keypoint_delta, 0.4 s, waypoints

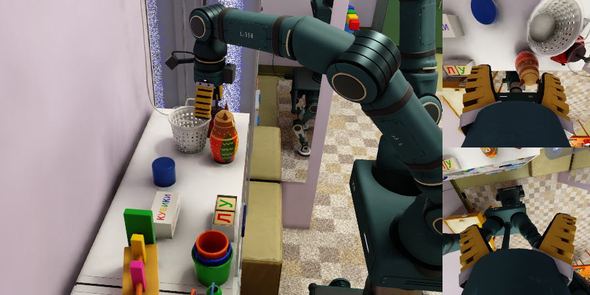R 198 262 990, 0 100 0, 10 0 99, 87. L -24 507 889, -2 100 -1, 27 1 96, 69. Camera 679, 0 58 82, 100 -1 0

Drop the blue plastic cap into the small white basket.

R500500500 L436509461468500497522500500
